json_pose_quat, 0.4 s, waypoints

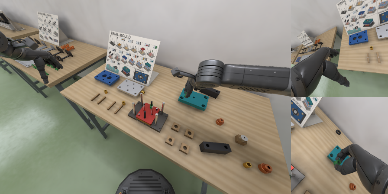R 468 -214 135, 1 0 -100, 95 -31 0, 11, tips 15 32 124, 24 58 125, 6 57 126, -10 43 56, -22 42 51. L 518 440 224, 0 0 -100, -100 -1 0, 96, tips 15 12 123, 21 -106 124, 4 -106 125, -13 -107 122, -28 -104 102. Base. Head 0 46. Camera 90 1 527, 67 0 -74, 0 -100 0
{"right": {"position": [0.468, -0.214, 0.135], "rotation": [0.000, 0.810, 0.586, 0.003], "gripper": 0.011, "thumb": [0.015, 0.032, 0.124], "index": [0.024, 0.058, 0.125], "middle": [0.006, 0.057, 0.126], "ring": [-0.010, 0.043, 0.056], "little": [-0.022, 0.042, 0.051]}, "left": {"position": [0.518, 0.440, 0.224], "rotation": [0.001, -0.709, 0.705, 0.002], "gripper": 0.096, "thumb": [0.015, 0.012, 0.123], "index": [0.021, -0.106, 0.124], "middle": [0.004, -0.106, 0.125], "ring": [-0.013, -0.107, 0.122], "little": [-0.028, -0.104, 0.102]}, "base": [0.000, 0.000, 0.000], "head": [-0.001, 0.798]}

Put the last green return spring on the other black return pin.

{"right": {"position": [0.415, -0.072, 0.162], "rotation": [0.000, 0.849, 0.529, -0.002], "gripper": 0.000, "thumb": [0.016, 0.043, 0.121], "index": [0.023, 0.053, 0.123], "middle": [0.005, 0.051, 0.124], "ring": [-0.011, 0.042, 0.056], "little": [-0.022, 0.042, 0.052]}, "left": {"position": [0.518, 0.441, 0.224], "rotation": [0.001, -0.709, 0.705, 0.001]}}
